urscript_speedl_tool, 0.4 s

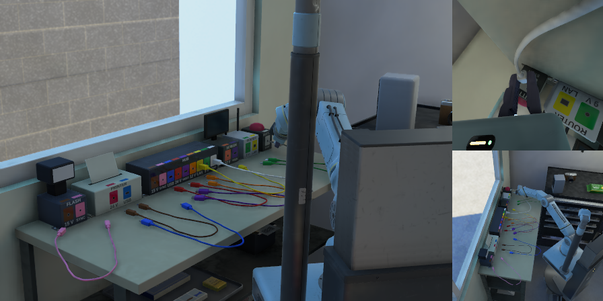R 191 614 2086, -10 69 72, -49 59 -64, 13. Base. Camera 651, 0 29 96, 100 -1 0

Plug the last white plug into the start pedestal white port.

speedl(in_tool([-0.019, 0.001, 0.011, 0.00, 0.00, 0.00]), a=5)
rq_move(253)
set_base([0.000, 0.000, 0.000])
